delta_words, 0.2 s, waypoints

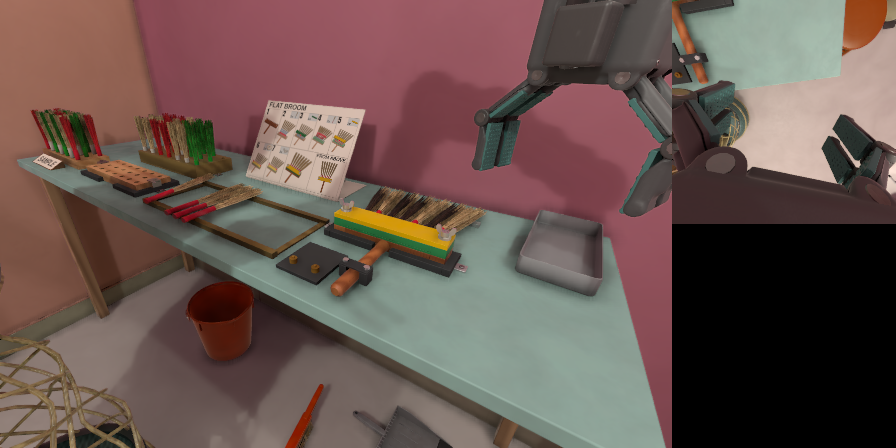R 198 89 266, 0 100 0, 53 0 -85, 112. Base. Camera 355, 1 45 89, 100 -2 0

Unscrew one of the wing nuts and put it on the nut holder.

R right 0 B509500514
